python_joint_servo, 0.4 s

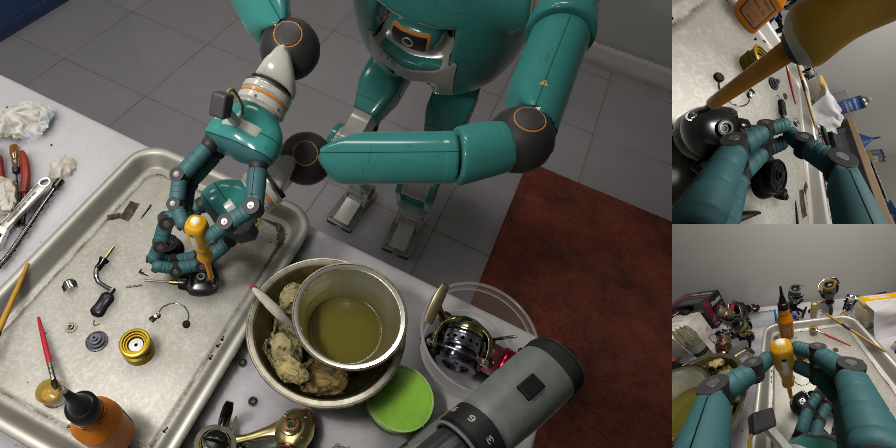R joints 152 44 -114 84 -131 52 10, 784 -23 900, 91 5 -42, 3 -100 -7, 17, tips 0 -18 145, 12 15 146, -12 16 146. L joints 116 35 -76 70 -155 35 35, 796 -95 782, 81 -46 -35, 1 -60 80, 0, tips 0 7 145, 12 -1 145, -12 -2 146. Torso joints 230. Camera 1026 223 1375, -55 -20 -81, -46 88 9
right.servo_j([2.658, 0.762, -1.981, 1.463, -2.292, 0.903, 0.183])
right.gripper.move(0.017)
right.move_thumb(0.000, -0.018, 0.145)
right.move_index(0.012, 0.015, 0.146)
right.move_middle(-0.012, 0.016, 0.146)
left.servo_j([2.025, 0.604, -1.319, 1.223, -2.707, 0.604, 0.619])
left.gripper.move(0.000)
left.move_thumb(0.000, 0.007, 0.145)
left.move_index(0.012, -0.001, 0.145)
left.move_middle(-0.012, -0.002, 0.146)
torso.move(0.230)

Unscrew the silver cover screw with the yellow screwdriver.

right.servo_j([2.645, 0.562, -1.965, 1.256, -2.166, 1.190, 0.257])
right.gripper.move(0.002)
right.move_thumb(0.000, -0.001, 0.138)
right.move_index(0.012, 0.001, 0.140)
right.move_middle(-0.012, 0.005, 0.142)
left.servo_j([2.012, 0.600, -1.313, 1.216, -2.727, 0.595, 0.632])
left.move_thumb(0.000, 0.004, 0.144)
left.move_index(0.012, -0.003, 0.145)
